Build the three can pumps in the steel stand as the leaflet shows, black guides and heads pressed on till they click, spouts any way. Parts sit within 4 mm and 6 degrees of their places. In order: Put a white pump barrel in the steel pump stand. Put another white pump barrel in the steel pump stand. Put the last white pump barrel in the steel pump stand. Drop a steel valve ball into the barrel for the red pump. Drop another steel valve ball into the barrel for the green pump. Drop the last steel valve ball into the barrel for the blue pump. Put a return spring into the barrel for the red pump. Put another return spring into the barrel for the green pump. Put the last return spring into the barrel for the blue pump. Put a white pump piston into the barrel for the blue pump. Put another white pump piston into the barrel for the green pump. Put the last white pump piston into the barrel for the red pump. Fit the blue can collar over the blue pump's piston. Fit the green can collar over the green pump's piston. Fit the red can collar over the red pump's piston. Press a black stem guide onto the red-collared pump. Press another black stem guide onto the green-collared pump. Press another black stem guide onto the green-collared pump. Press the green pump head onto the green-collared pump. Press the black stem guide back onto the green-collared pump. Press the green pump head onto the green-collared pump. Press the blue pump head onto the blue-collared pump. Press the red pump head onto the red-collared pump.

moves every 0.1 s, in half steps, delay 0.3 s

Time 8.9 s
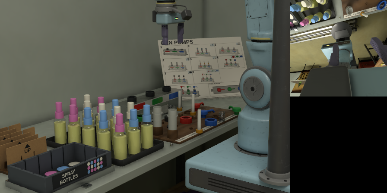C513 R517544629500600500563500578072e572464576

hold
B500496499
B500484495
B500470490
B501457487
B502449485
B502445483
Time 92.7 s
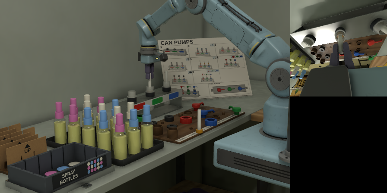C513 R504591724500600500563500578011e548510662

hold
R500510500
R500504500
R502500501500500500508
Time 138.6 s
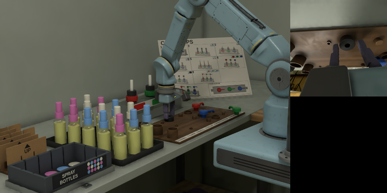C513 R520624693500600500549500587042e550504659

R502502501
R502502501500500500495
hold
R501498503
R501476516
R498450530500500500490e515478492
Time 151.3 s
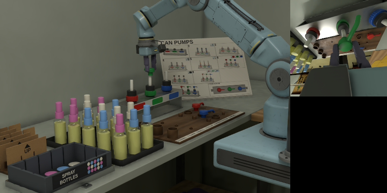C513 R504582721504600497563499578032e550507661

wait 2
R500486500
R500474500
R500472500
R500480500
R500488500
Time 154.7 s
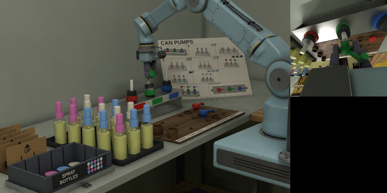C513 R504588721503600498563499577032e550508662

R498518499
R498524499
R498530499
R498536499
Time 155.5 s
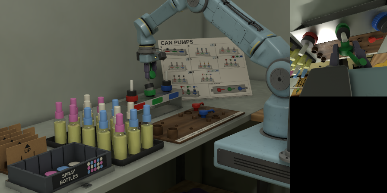C513 R504589721503600500563498577032e549509662

R498500499494498499510
R498498499496500500509
R498498499
hold
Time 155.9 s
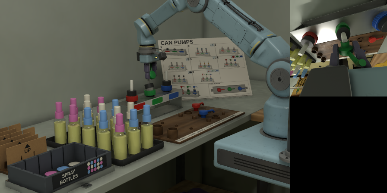C513 R504589721503600499563499578032e550509662

hold
hold
hold
hold
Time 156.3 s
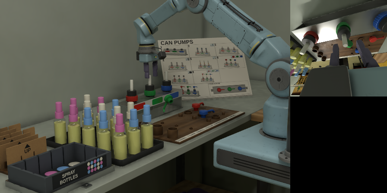C513 R504588721503600497563500577041e550509662

R499486497
R497470496
R500462500
R504466506501500503471
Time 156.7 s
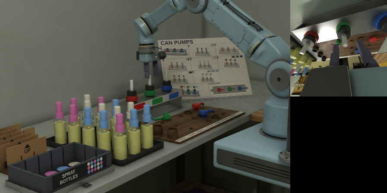C513 R504588721503600497563500577041e550508662

R506478514504500506500
R507492517504500506500
R503498513503500504500
R500502504
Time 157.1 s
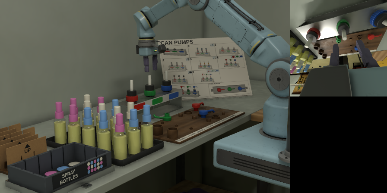C513 R504580721502600498563501577037e552506661

R500510500
R500520500
R500522500
R500520500
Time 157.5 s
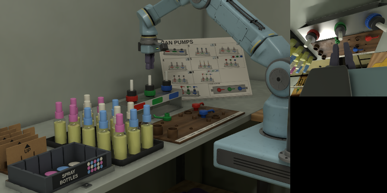C513 R505580723499600500563501577012e553506662

R502518501
R502518501
R500518500
R500516500
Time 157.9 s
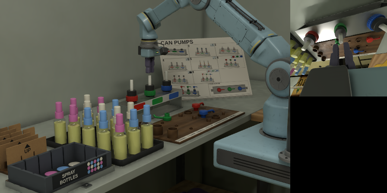C513 R505585723499600500563501577012e552507663

R500512500
hold
hold
hold
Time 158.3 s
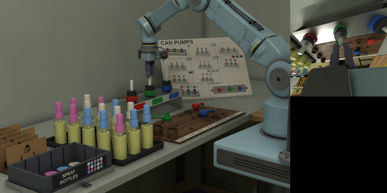C513 R505588723499600500563501577012e552508663

R500478500
R500460500
R500458500
R500470500
R500484500
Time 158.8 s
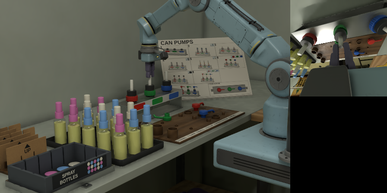C513 R505585723499600500563501577012e552507662

hold
hold
R500500500500500500506
hold
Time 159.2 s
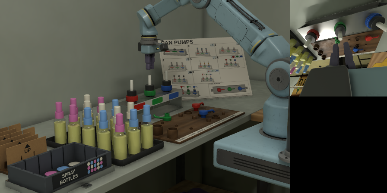C513 R505580723499600500563501577012e553505662

hold
hold
R498504499
R496522498
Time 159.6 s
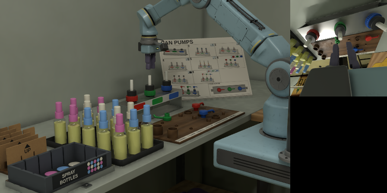C513 R505580723499600500563501577018e553505662

R495544496
R495558497
R498560499
R500548500
R502534501
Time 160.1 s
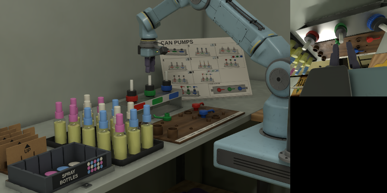C513 R504586723499600500563501577018e551508663

R500524500
R500522500
R500524500
R500530500
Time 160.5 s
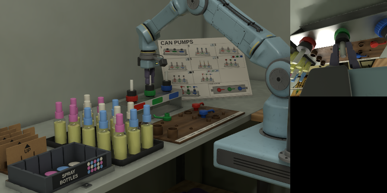C513 R504596723499600500563501577018e550511664

R500530500
hold
hold
R500504500
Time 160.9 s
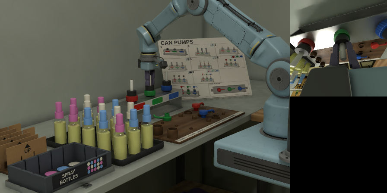C513 R504596723499600501563500577018e550511664

R500476500498498499510
R500444500
R502428496502502501500
R506456487507516499500
R512488475513530497500
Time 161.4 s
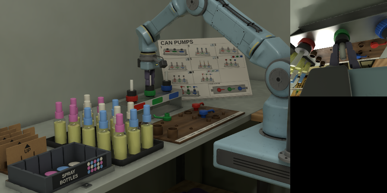C513 R504593723500600500563500578018e551509663

R519514461519542498500
R523532453524552501500
R524546447528558502500
R525556445530558503500
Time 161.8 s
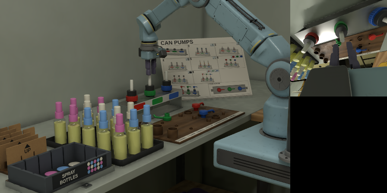C513 R506586719502600507574494567027e550501654

R525562445531560509500
R524562447532560511500
R523560453531554513500
R519558461531550515500
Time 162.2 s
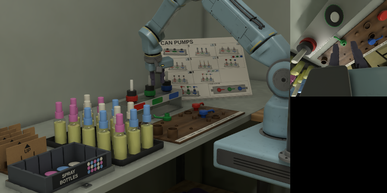C513 R511597707507596526595486527028e541497637

R517550475526542515500
R512540486521532512500
R507522495512518508500
R503508499504506502500
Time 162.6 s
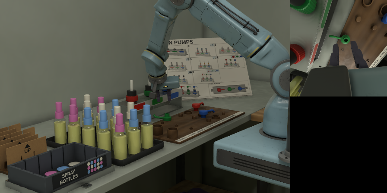C513 R516610697512589545599495485028e526506620

hold
hold
R503518508
R507536517
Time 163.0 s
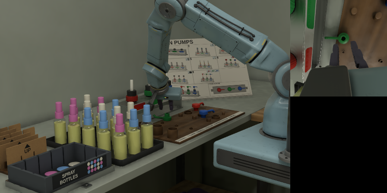C513 R517614696513586550596500474028e523510617

R508536520
R506526514
R503514508
R501506503
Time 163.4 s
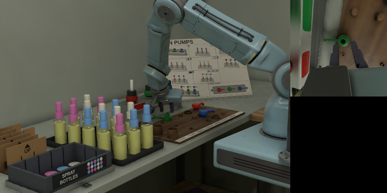C513 R518619699514586550596500474028e521514621

hold
R501500498500500500485
hold
R503500499
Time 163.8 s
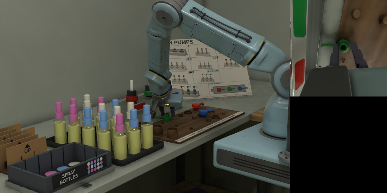C513 R519621700513586550597500474028e521515622

hold
hold
hold
R499502502500500500493
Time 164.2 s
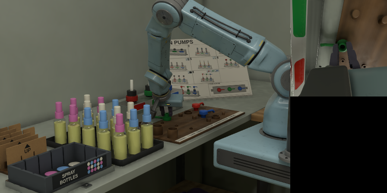C513 R519621700513586550597500474018e521515622

R499502502500500500504
hold
hold
hold
hold
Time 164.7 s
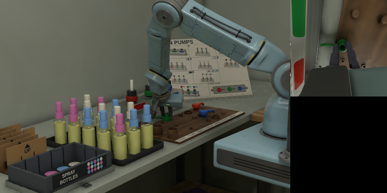C513 R519621700514586550596500474018e521515622

R499490497493500510500
R499478493484498519500
R503476490477498524500
R499484484472498526500e588436583
R500486482469498527500e595446589
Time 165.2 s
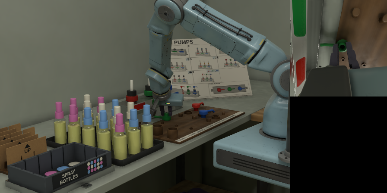C513 R519619699507589545596505474018e527509628

R502488479466500528500e598458591
R500492478464502527500e595474587
R499494475460504527500e592488585
R501496471451506527500e585500582
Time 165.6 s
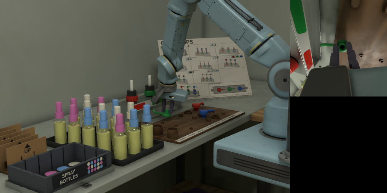C513 R519616695488596525594519472018e547497645

R500498469446510529500e578514581
R499502466441514529500
R499506466438516525500
R498510468436518522500
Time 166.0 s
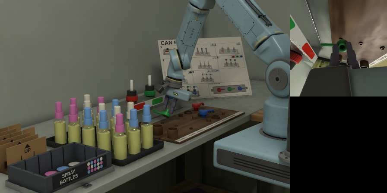C513 R519615689468595493587526459018e565497662

R497514470437522520500
R497516474439522519500
R499518479445518517500
R498522486454516513500
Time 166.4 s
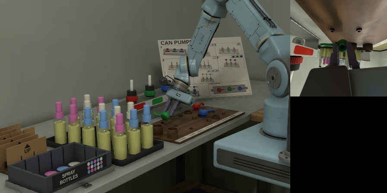C513 R518616682449576460575517436018e577507677

R498520490469510509500
R498510495486504506500
hold
hold
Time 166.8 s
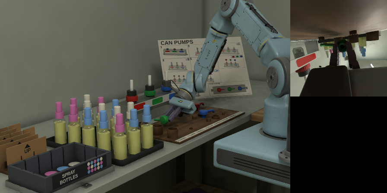C513 R518620679436553444566501425018e584521688

hold
R500504500
R500506500
R500508500
R503508499
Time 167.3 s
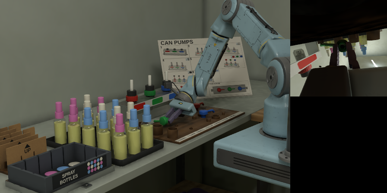C513 R517620678435551444566500425018e584522689

R500506500
R500504500
R500504500
R500500500
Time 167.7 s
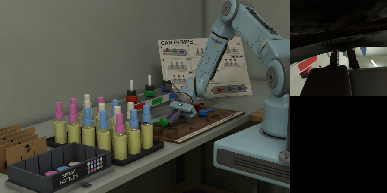C513 R518622678435551444566500425018e584523689

hold
hold
hold
hold
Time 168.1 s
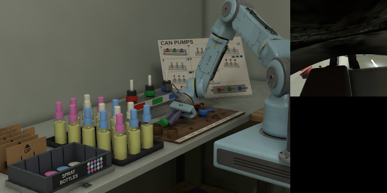C513 R518622678435551444566500425018e584523689

hold
R500500500498500499510
hold
hold
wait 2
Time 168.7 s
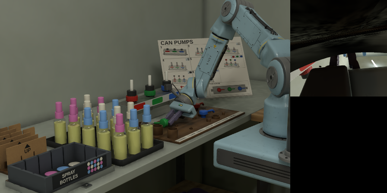C513 R518622678435551443566500425024e584523689

hold
R505496507
R508490515
R509490513503500499500
R507492508505500494500
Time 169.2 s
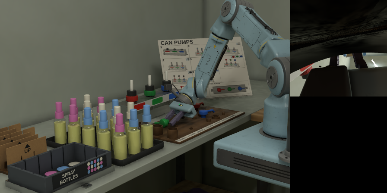C513 R518622679435551443566500425028e584523689

R503490504517502479500
R497486501530502466500
R492482494538500454500
R492482494543502450500e415418396
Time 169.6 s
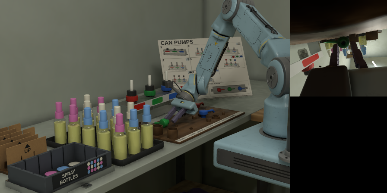C513 R520620681439559447565499424028e582517686

R490480493542502451500e427434399
R493482492540502455500e429450400
R493488492539502457500e424466400
R493492492536502458500e421482401
